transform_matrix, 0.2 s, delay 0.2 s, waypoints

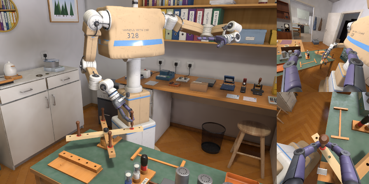R 308 -192 147, 51 40 -76, 61 -79 0, 8, tips 0 -12 145, 0 12 146. L 374 294 556, 2 -100 -7, -97 -3 22, 126, tips 0 75 146, 0 -74 147. Base. Camera 1204 -711 666, -80 50 -33, 53 85 1
right matrix: 0.605 0.613 0.508 0.308 0.466 -0.790 0.398 -0.192 0.645 -0.004 -0.764 0.147; gripper: 0.008; thumb: 0.000 -0.012 0.145; index: 0.000 0.012 0.146
left matrix: 0.224 -0.974 0.020 0.374 -0.061 -0.034 -0.998 0.294 0.973 0.222 -0.067 0.556; gripper: 0.126; thumb: 0.000 0.075 0.146; index: 0.000 -0.074 0.147
base: 0.000 0.000 0.000

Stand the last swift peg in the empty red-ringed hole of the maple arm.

right matrix: 0.605 0.612 0.508 0.308 0.466 -0.791 0.397 -0.194 0.645 -0.004 -0.764 0.132; gripper: 0.000; thumb: 0.000 0.003 0.138; index: 0.000 -0.011 0.134
left matrix: 0.223 -0.975 0.020 0.374 -0.062 -0.035 -0.997 0.294 0.973 0.221 -0.068 0.556
base: -0.001 0.000 0.000
